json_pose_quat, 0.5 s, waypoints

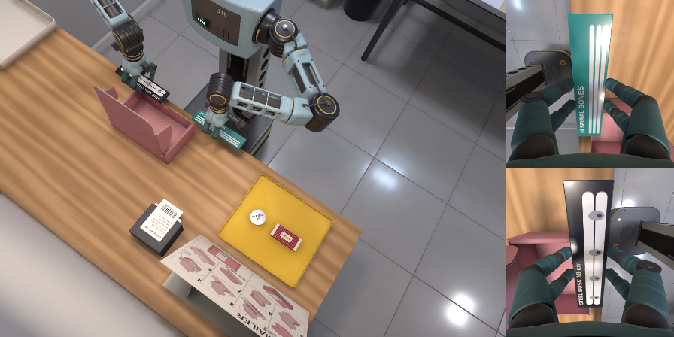R 389 -108 129, 0 -1 -100, -100 0 0, 45, tips 18 -31 130, 19 30 131, -19 30 131, -19 -31 131. L 382 215 142, 0 0 -100, 100 1 0, 40, tips 19 28 130, 19 -28 131, -19 -28 131, -19 28 131. Base. Camera 862 549 1215, -37 -14 -92, -56 82 10
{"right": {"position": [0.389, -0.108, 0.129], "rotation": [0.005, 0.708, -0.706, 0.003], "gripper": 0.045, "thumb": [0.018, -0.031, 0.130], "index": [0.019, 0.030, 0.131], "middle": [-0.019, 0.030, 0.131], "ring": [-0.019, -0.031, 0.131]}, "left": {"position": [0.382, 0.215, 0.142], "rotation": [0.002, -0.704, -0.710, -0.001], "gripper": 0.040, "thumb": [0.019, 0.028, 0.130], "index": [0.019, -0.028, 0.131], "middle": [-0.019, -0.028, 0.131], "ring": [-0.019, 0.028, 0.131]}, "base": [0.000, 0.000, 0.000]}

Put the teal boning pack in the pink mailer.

{"right": {"position": [0.438, -0.006, 0.092], "rotation": [0.001, 0.715, -0.700, -0.001], "gripper": 0.030, "thumb": [0.018, -0.022, 0.129], "index": [0.019, 0.016, 0.127], "middle": [-0.019, 0.016, 0.127], "ring": [-0.019, -0.017, 0.128]}, "left": {"position": [0.381, 0.216, 0.142], "rotation": [-0.001, -0.704, -0.711, 0.001], "gripper": 0.025, "thumb": [0.019, 0.020, 0.129], "index": [0.019, -0.014, 0.127], "middle": [-0.019, -0.015, 0.127], "ring": [-0.019, 0.015, 0.128]}, "base": [0.000, -0.001, 0.000]}
